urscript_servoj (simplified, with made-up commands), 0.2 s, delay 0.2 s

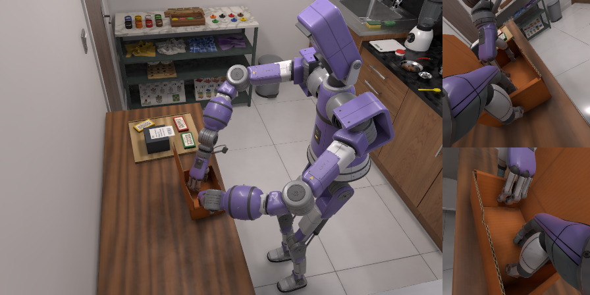R joints 91 22 -123 73 91 -20 2, 516 -44 860, -5 -5 -100, 63 77 -7, 44, tips 15 17 124, 21 77 125, 4 77 125, -13 77 121. L joints 70 32 -78 62 106 -55 -69, 507 111 876, 0 -1 -100, -12 99 -1, 18, tips 16 -36 122, 21 -68 126, 5 -70 125, -13 -69 121. Torso joints 526. Base. Camera 668 978 2030, -17 -72 -67, -98 20 2
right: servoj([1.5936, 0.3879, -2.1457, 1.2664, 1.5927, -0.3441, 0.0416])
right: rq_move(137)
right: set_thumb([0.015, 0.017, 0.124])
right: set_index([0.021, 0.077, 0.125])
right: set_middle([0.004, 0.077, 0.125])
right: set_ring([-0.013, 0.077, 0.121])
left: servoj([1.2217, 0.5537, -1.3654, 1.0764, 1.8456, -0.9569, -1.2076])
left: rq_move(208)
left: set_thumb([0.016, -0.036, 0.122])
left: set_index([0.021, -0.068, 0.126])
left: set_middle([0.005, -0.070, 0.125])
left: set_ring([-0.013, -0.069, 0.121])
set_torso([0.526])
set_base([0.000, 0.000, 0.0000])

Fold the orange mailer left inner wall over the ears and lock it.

right: servoj([1.7180, 0.5694, -2.0790, 1.6425, 1.0625, -0.4899, 0.6633])
right: rq_move(95)
right: set_thumb([0.015, 0.010, 0.124])
right: set_index([0.021, 0.085, 0.125])
right: set_middle([0.004, 0.084, 0.125])
right: set_ring([-0.013, 0.085, 0.121])
left: servoj([1.2232, 0.5509, -1.3678, 1.0687, 1.8403, -0.9549, -1.2061])
left: rq_move(253)
left: set_thumb([0.019, -0.063, 0.109])
left: set_index([0.020, -0.047, 0.119])
left: set_middle([0.005, -0.064, 0.123])
left: set_ring([-0.012, -0.065, 0.120])
set_base([0.000, 0.000, 0.0004])
